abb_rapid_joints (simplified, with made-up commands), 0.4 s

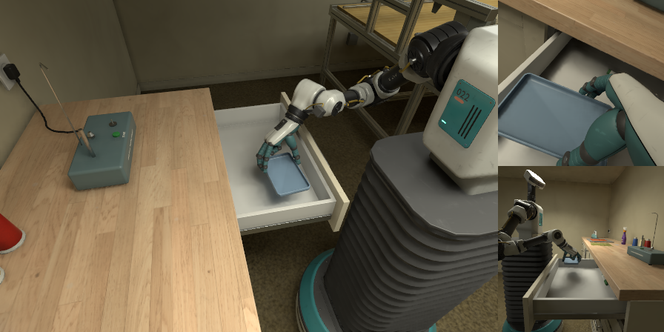R joints -16 45 140 40 -67 37, 360 -231 106, -4 34 -94, 100 7 -2, 95, tips 14 -9 124, 24 101 125, 7 102 125, -10 43 56, -22 42 51. Torso joints 315. Camera 579 369 705, -14 -71 -69, -98 20 0
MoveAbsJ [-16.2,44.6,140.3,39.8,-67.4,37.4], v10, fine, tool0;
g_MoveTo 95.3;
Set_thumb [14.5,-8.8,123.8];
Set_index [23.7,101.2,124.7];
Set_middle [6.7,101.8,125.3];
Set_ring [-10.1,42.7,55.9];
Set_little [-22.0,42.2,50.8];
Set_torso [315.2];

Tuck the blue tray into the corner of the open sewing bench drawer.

MoveAbsJ [-26.4,31.4,137.8,28.1,-60.8,30.2], v200, fine, tool0;
g_MoveTo 80.3;
Set_thumb [15.8,13.1,127.2];
Set_index [23.3,89.4,127.0];
Set_middle [5.7,92.8,125.8];
Set_ring [-10.4,42.1,56.2];
Set_little [-21.5,41.8,51.1];
